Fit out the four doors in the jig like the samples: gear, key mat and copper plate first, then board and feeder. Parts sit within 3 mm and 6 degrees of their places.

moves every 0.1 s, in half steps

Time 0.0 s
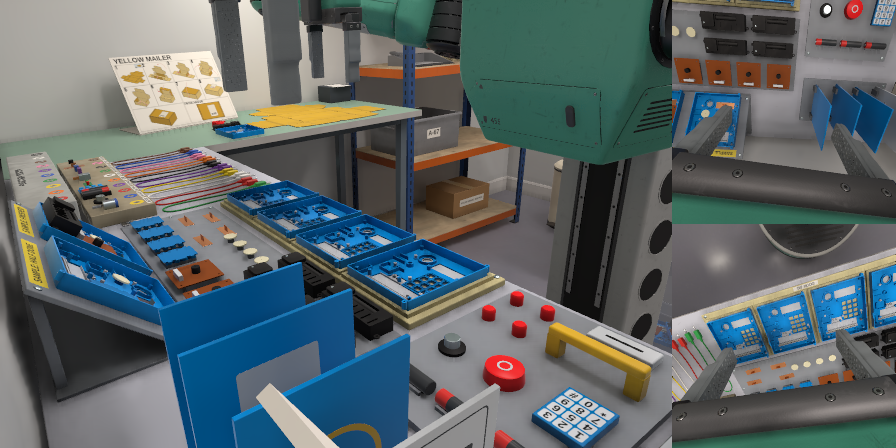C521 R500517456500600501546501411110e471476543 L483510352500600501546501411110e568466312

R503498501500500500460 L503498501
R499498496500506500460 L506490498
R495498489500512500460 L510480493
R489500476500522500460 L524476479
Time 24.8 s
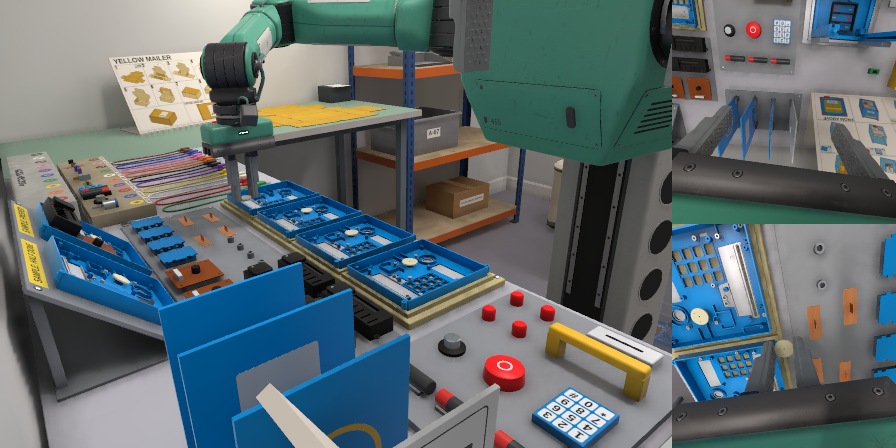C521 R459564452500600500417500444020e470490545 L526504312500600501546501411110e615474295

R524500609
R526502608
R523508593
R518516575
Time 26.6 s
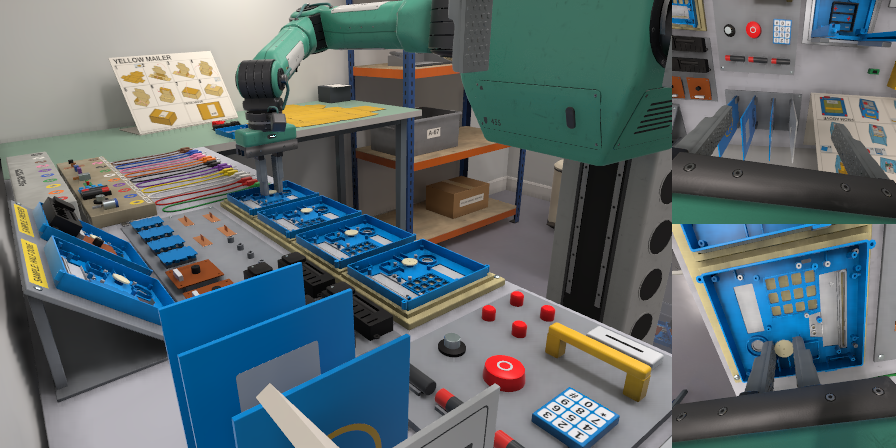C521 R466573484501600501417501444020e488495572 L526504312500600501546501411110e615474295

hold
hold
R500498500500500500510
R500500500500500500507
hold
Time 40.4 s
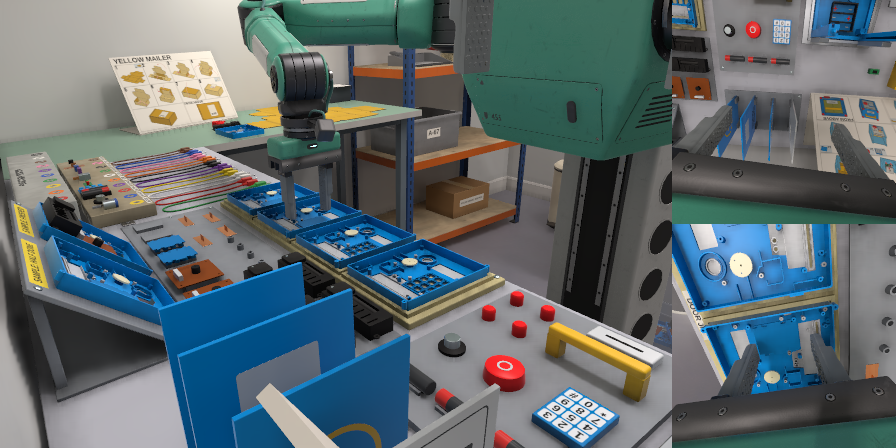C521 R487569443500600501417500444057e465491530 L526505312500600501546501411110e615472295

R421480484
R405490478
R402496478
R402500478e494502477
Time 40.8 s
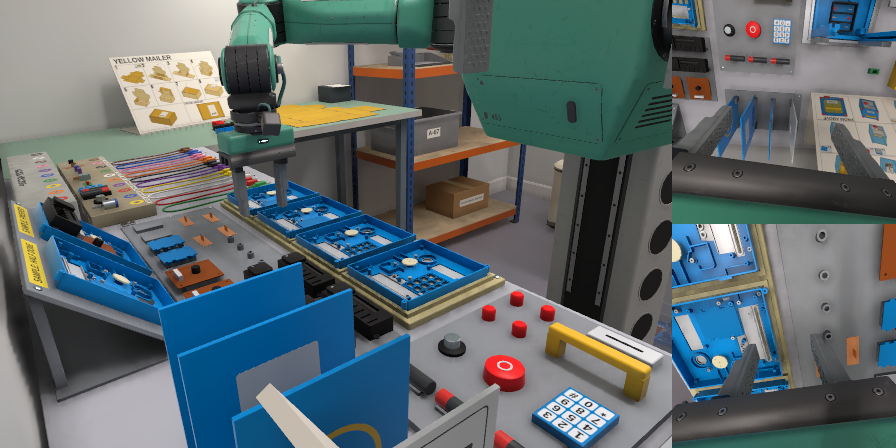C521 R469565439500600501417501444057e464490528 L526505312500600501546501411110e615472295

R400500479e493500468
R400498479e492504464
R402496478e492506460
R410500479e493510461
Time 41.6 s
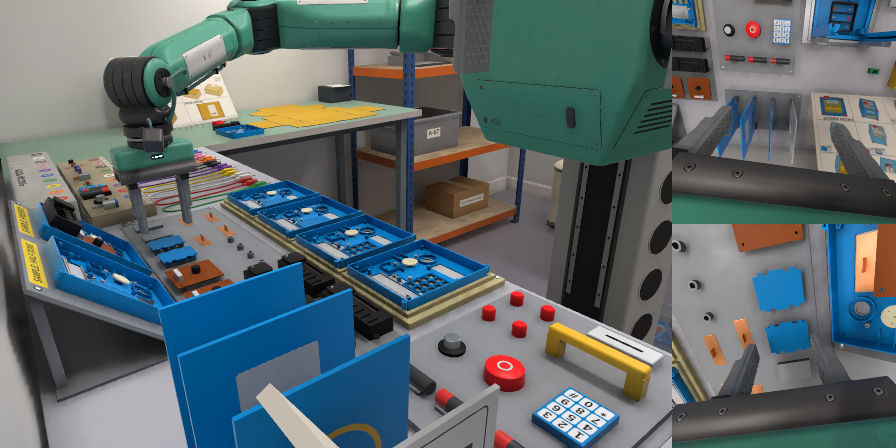C521 R430568429500600501417501444057e462492515 L526504312500600501546501411110e615474295

R496506501 L502498503
hold
hold
hold
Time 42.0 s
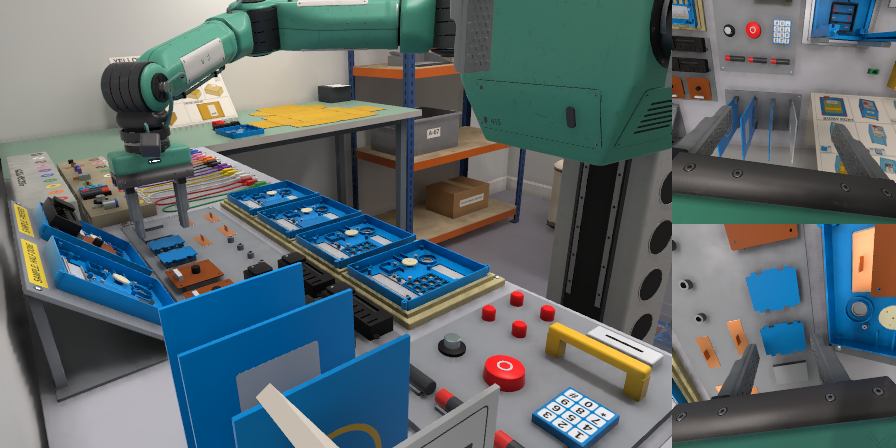C521 R430569429499600501417500444057e462493514 L526504312500600501546501411110e615474295

R501512502
R502526503
R502526503
R502518503
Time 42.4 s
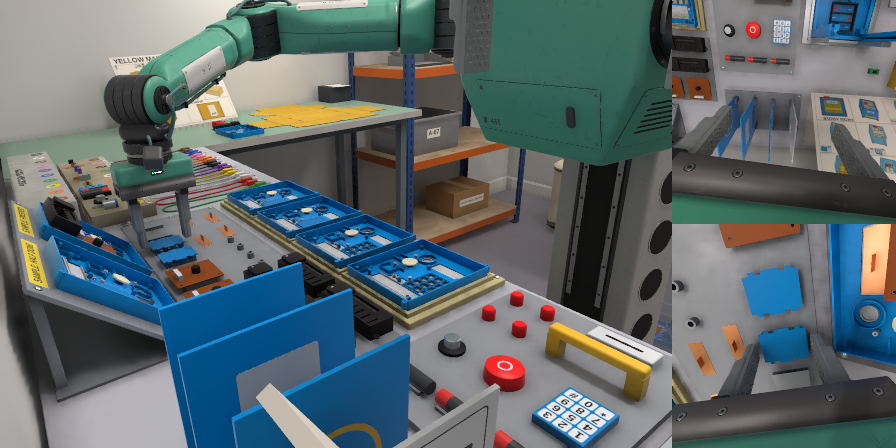C521 R430574429500600501417500444057e461495514 L526505312500600501546501411110e615474295

R501508502
hold
hold
R501498502500500500483
hold
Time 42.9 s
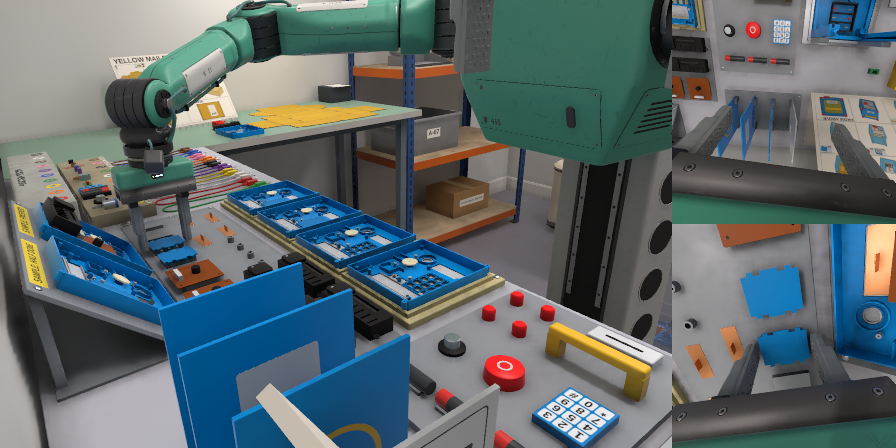C521 R430574429499600501417500444057e461496514 L526504312500600501546501411110e615474295

hold
hold
R501496502
R501484502
R504472502
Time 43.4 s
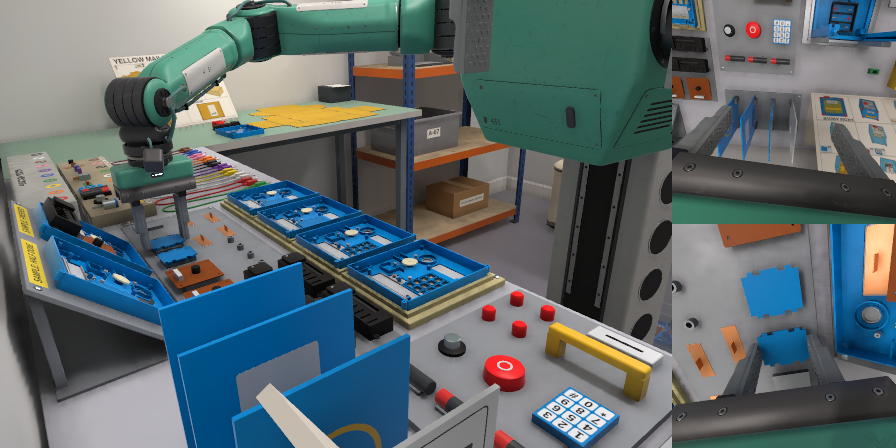C521 R430573429500600501417500444050e461495514 L526505312500600501546501411110e615474295

R519460499
R540454494
R567466488
R589482485
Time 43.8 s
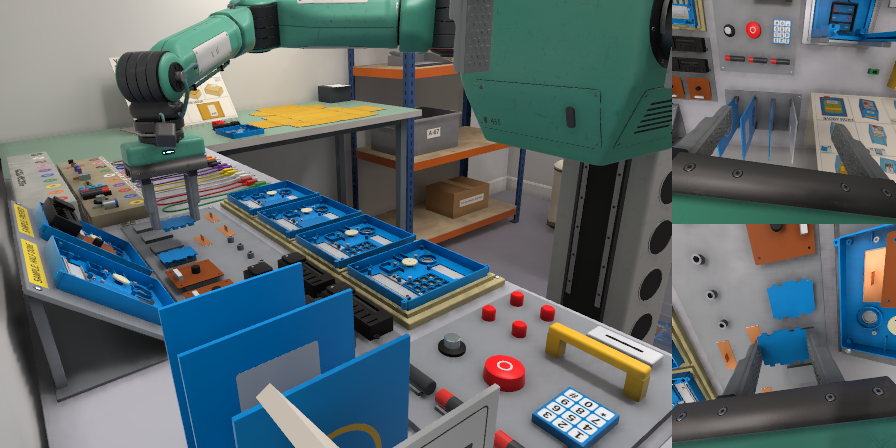C521 R438565428499600501417500444050e462491516 L526504312500600501546501411110e615474295

R598492483
R600496482e499488488
R602498483e498494480
R602500483e497498475
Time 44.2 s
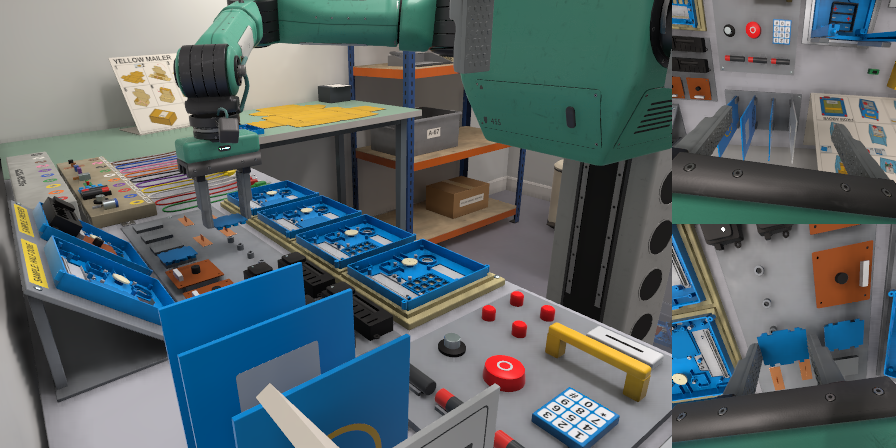C521 R459564424499600501417500444050e462489515 L526504312500600501546501411110e615473295

R601500484
R600500482
R602500483
R602498483
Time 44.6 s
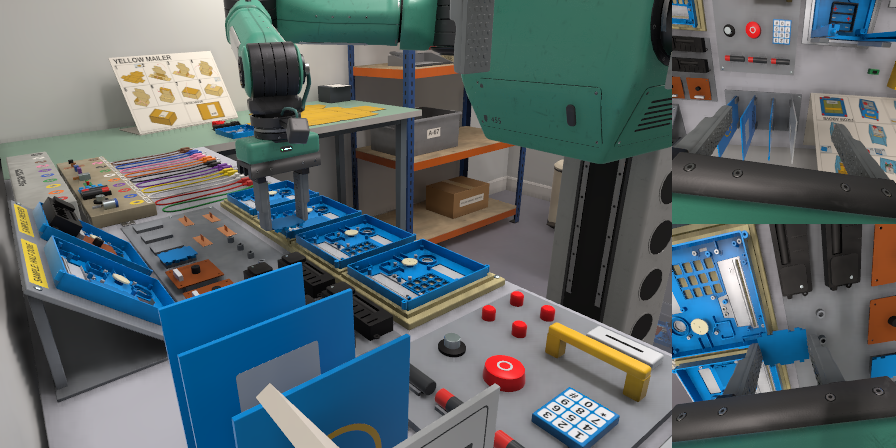C521 R479565421499600501417500444050e461489508 L526505312500600501546501411110e615473295

R598498483
R595502483e500500447
R585512485e501504446
R565522489
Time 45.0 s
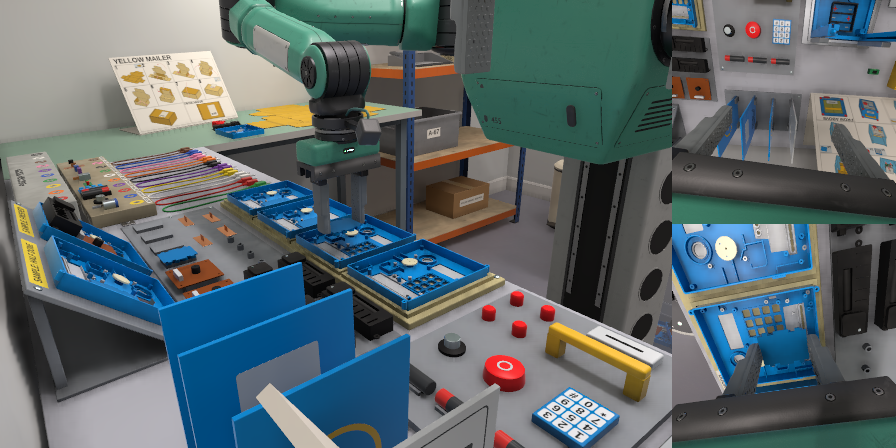C521 R502566416499600501417500444050e461489496 L526505312500600501546501411110e615473295

R541528496
R517526500
R507516503
hold
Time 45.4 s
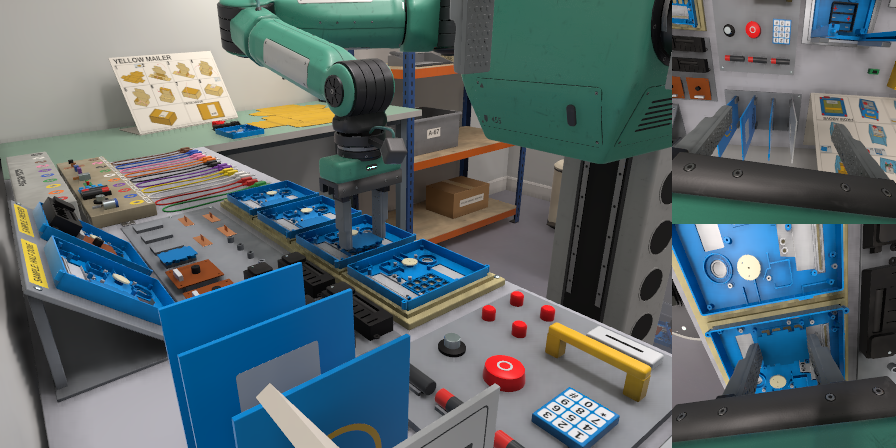C521 R507571415500600501417500444050e462493492 L526505312500600501546501411110e615473295

hold
hold
R499504503
R499510503
R501512502
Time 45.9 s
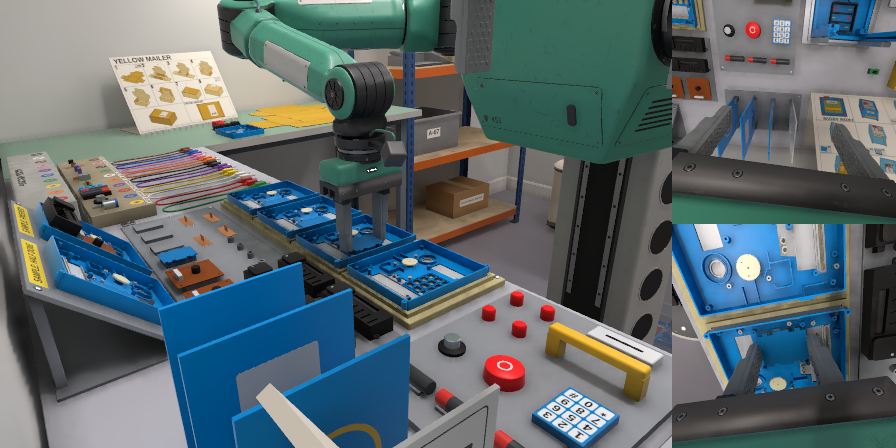C521 R508572416500600501417500444050e462493492 L526505312500600501546501411110e615473295

R501510502
R501506502
hold
hold
hold
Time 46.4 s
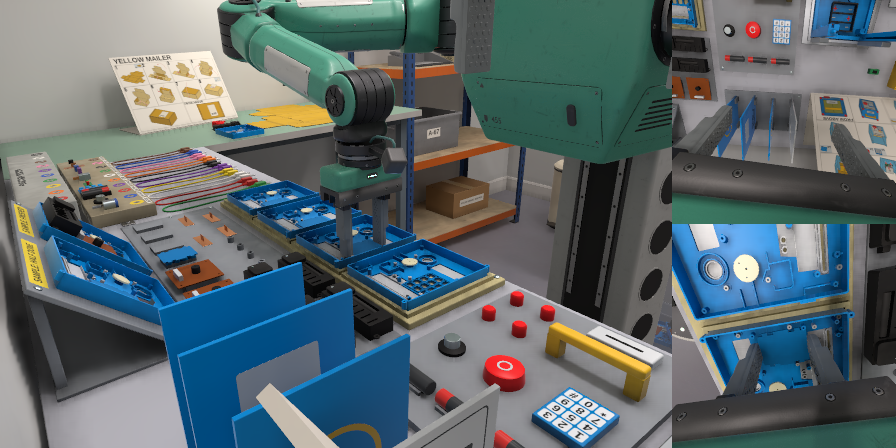C521 R508574415500600501417500444050e462494492 L526505312500600501546501411110e615473295

R499498503500500500510
R499498503500500500507
hold
hold
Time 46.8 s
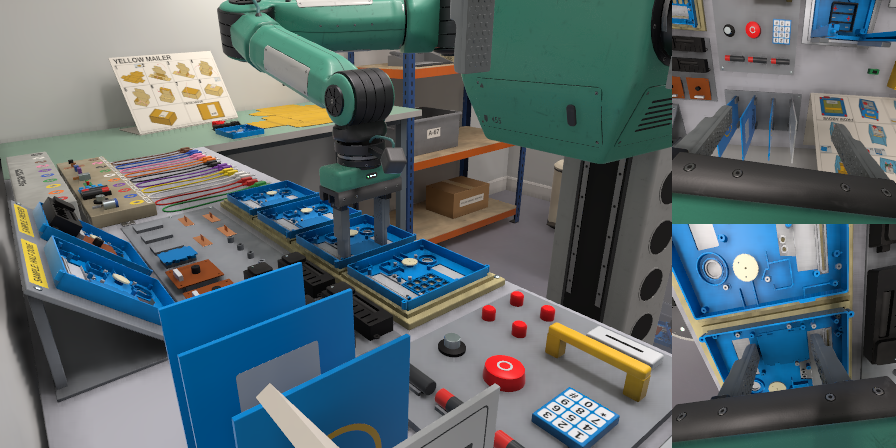C521 R507574415500600501417500444057e462494492 L526505312500600501546501411110e615473295

R501492502
R501480502
R489468502
R471460503
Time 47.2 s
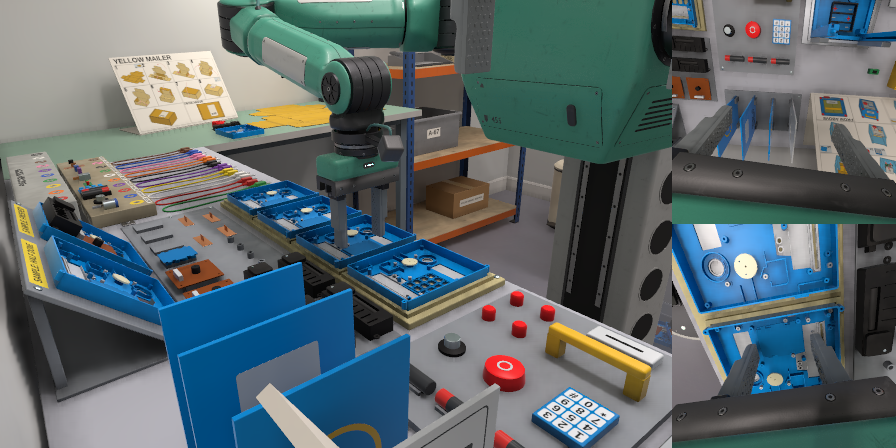C521 R507570415500600501417500444057e461492493 L526505312500600501546501411110e615473295

R446466506
R420480507
R404492505
R401496505e499498534
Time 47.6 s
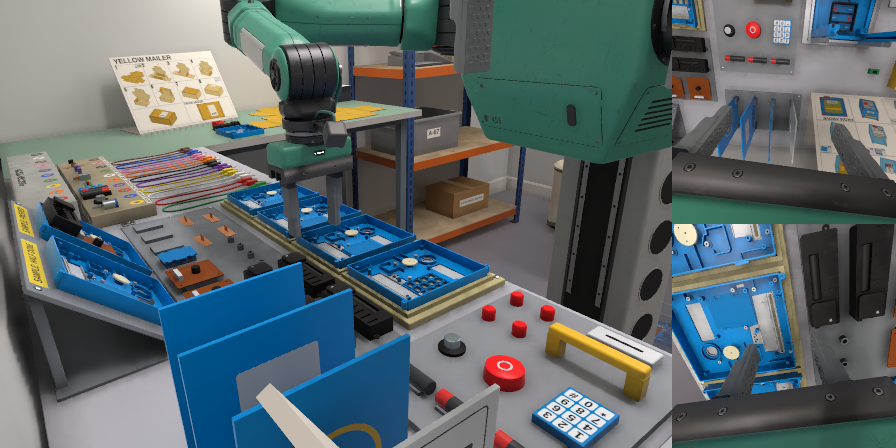C521 R487565416500600501417501444057e461490501 L526505312500600501546501411110e615473295

R401498505e501496526
R401498505e500500522
R402498507e500502514
R401498508
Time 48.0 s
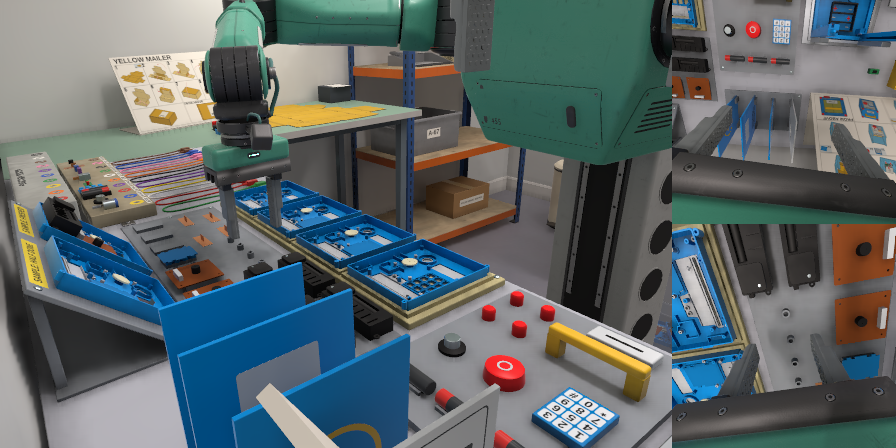C521 R468565416500600501417501444057e461489506 L526504312500600501546501411110e615473295

R400500506
R404500505
R409500505
R421504506
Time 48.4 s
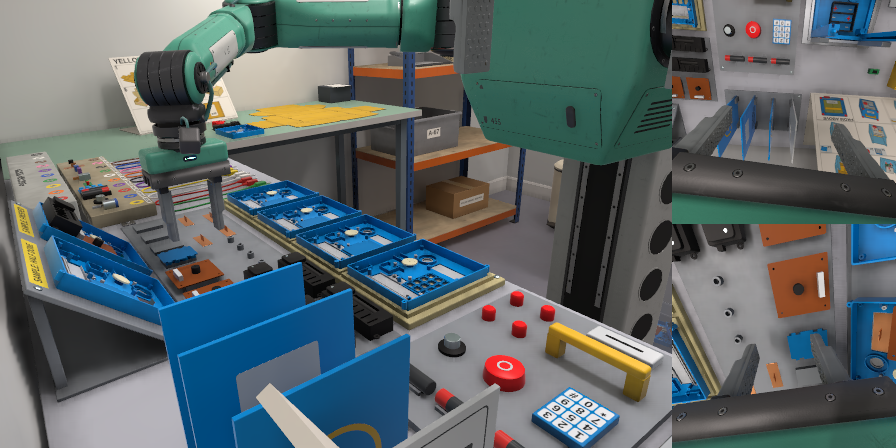C521 R444566417500600501417501444057e461491507 L526505312500600501546501411110e615473295

R445510504
R465516502
R482514503
hold
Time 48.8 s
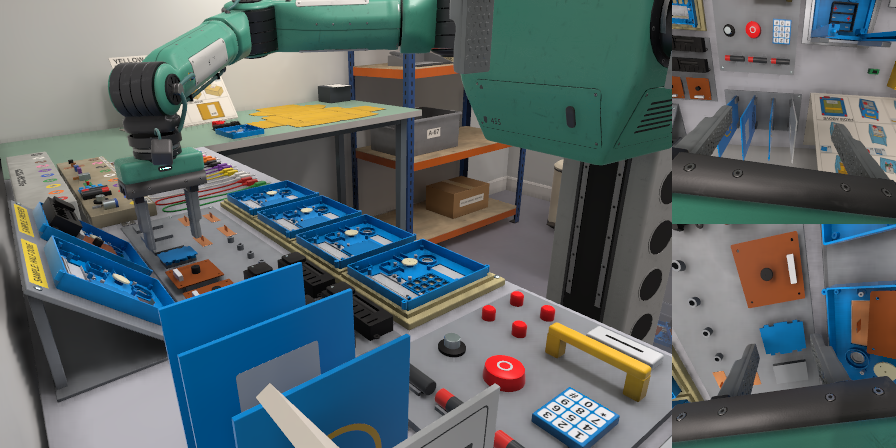C521 R437569417500600501417501444057e461493505 L526505312500600501546501411110e615473295

hold
hold
R503512501
R503526501
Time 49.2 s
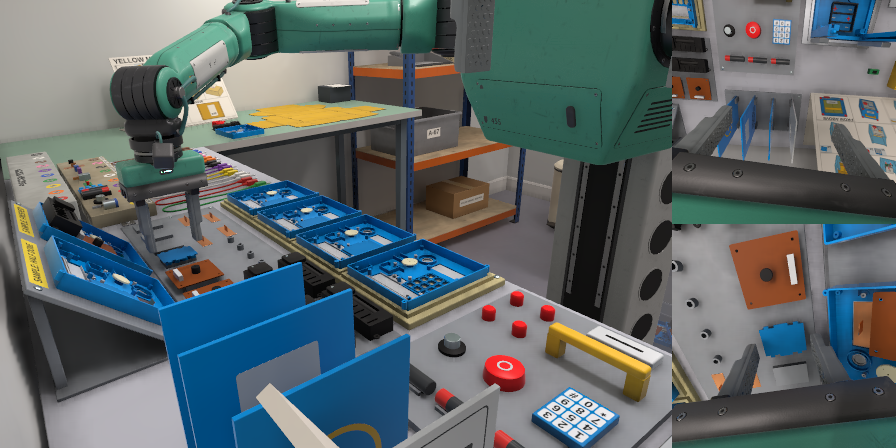C521 R438571417500600501417500444057e461494505 L526504312500600501546501411110e615473295

R502526503
R501516502
R501508502
hold
